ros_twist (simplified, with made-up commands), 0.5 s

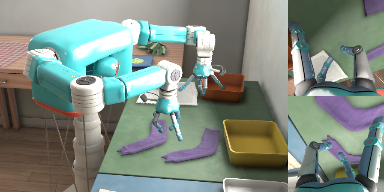R 474 -105 902, 0 0 -100, 54 84 0, 24, tips 0 -22 122, 96 0 109, 0 16 121, -96 0 109. L 450 238 915, 0 -1 -100, 63 -78 0, 28, tips 0 23 122, 94 0 110, 0 -18 122, -94 0 110. Base. Camera 1022 -1098 1545, -49 76 -42, 84 54 0

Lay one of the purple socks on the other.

right_twist: {linear: {x: 0.061, y: -0.041, z: -0.030}, angular: {x: -0.01, y: 0.00, z: -0.19}}
right_gripper: {position: 0.032}
right_thumb: {thumb_x: 0.000, thumb_y: -0.010, thumb_z: 0.007}
right_index: {index_x: 0.004, index_y: 0.000, index_z: -0.004}
right_middle: {middle_x: 0.000, middle_y: 0.027, middle_z: 0.010}
right_ring: {ring_x: -0.004, ring_y: 0.000, ring_z: -0.004}
left_twist: {linear: {x: 0.145, y: -0.180, z: -0.030}, angular: {x: 0.00, y: 0.00, z: 0.47}}
left_gripper: {position: 0.032}
left_thumb: {thumb_x: 0.000, thumb_y: 0.000, thumb_z: 0.001}
left_index: {index_x: 0.000, index_y: 0.000, index_z: 0.001}
left_middle: {middle_x: 0.000, middle_y: 0.000, middle_z: 0.001}
left_ring: {ring_x: 0.000, ring_y: 0.000, ring_z: 0.001}
cmd_vel: {linear: {x: 0.000, y: 0.000}, angular: {z: 0.002}}
